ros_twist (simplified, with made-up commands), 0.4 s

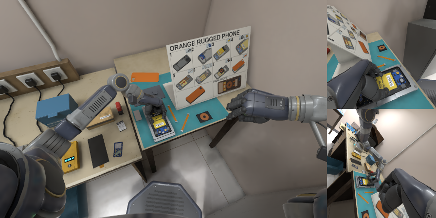R 350 -172 222, 23 40 -89, 11 90 43, 0, tips 21 44 80, 17 48 124, 6 43 74, -10 40 66, -22 39 60. L 430 67 29, -37 -21 -90, -48 88 -1, 22, tips 15 -21 124, 15 -72 125, 7 -44 68, -10 -42 60, -21 -40 55. Base. Head 6 56. Camera 103 7 603, 55 6 -83, 11 -99 0

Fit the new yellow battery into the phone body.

right_twist: {linear: {x: 0.000, y: 0.000, z: 0.000}, angular: {x: 0.00, y: 0.00, z: 0.00}}
right_gripper: {position: 0.000}
right_thumb: {thumb_x: 0.000, thumb_y: 0.000, thumb_z: 0.000}
right_index: {index_x: 0.000, index_y: 0.000, index_z: 0.000}
right_middle: {middle_x: 0.000, middle_y: 0.000, middle_z: 0.000}
right_ring: {ring_x: 0.000, ring_y: 0.000, ring_z: 0.000}
right_little: {little_x: 0.000, little_y: 0.000, little_z: 0.000}
left_twist: {linear: {x: 0.000, y: -0.001, z: 0.011}, angular: {x: 0.00, y: 0.00, z: 0.00}}
left_gripper: {position: 0.025}
left_thumb: {thumb_x: 0.000, thumb_y: 0.015, thumb_z: 0.002}
left_index: {index_x: -0.001, index_y: -0.019, index_z: 0.001}
left_middle: {middle_x: 0.000, middle_y: 0.000, middle_z: 0.015}
left_ring: {ring_x: 0.000, ring_y: 0.005, ring_z: 0.010}
left_little: {little_x: -0.001, little_y: 0.000, little_z: 0.005}
cmd_vel: {linear: {x: 0.000, y: 0.000}, angular: {z: 0.000}}
head: {pan: 0.00, tilt: 0.00}
